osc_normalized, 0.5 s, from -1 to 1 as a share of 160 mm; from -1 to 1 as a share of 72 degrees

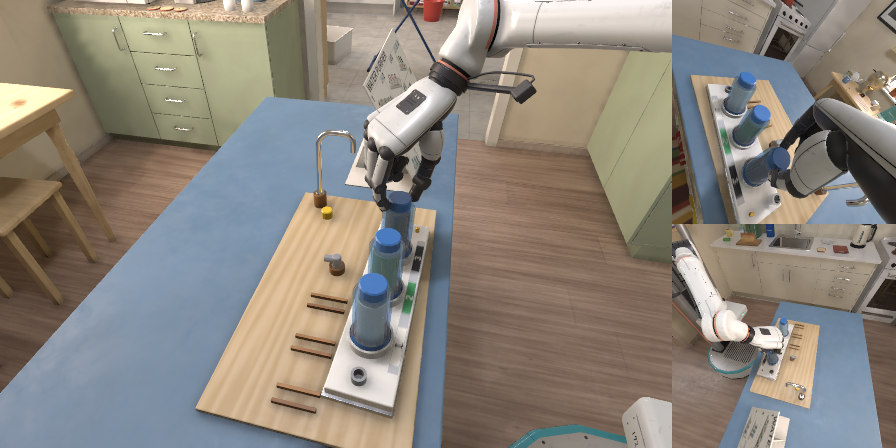R 598 -267 177, 0 0 -100, 76 65 0, 21, tips 21 36 177, 22 96 179, 9 62 105, -14 57 94, -30 56 84. Base. Camera 543 294 606, 22 -72 -66, -96 -28 -2

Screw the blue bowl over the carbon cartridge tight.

[0.001, 0.003, 0.000, 0.003, -0.002, -0.257, 0.92, 0.004, 0.052, -0.012, 0.009, -0.043, -0.012, 0.001, 0.001, -0.046, 0.001, 0.001, -0.042, 0.001, 0.011, -0.036, 0.000, 0.000, 0.000]
